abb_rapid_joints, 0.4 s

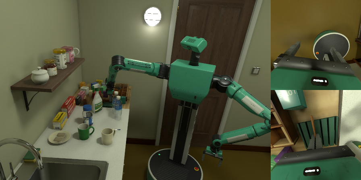R joints 110 38 119 106 84 47 106, 172 -708 942, 0 0 -100, 90 43 0, 3. L joints 53 60 -116 119 -144 55 -98, 289 299 740, 0 0 -100, 0 -100 0, 110. Torso joints 750. Base. Camera 1565 221 1804, -83 -39 -41, -45 89 6
T_ROB_R: MoveAbsJ [109.9,38.5,118.8,106.3,84.2,46.6,106.1], vmax, fine, tool0;
T_ROB_R: g_MoveTo 2.8;
T_ROB_L: MoveAbsJ [52.7,60.3,-116.2,119.3,-144.2,55.2,-98.0], vmax, fine, tool0;
T_ROB_L: g_MoveTo 110.0;
Set_torso [749.9];
Set_base [0.0,0.0,0.0];

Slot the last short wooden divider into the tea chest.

T_ROB_R: MoveAbsJ [112.8,35.2,113.0,108.6,81.3,50.5,107.7], vmax, fine, tool0;
T_ROB_R: g_MoveTo 0.0;
T_ROB_L: MoveAbsJ [52.7,60.3,-116.2,119.2,-144.2,55.1,-98.0], vmax, fine, tool0;
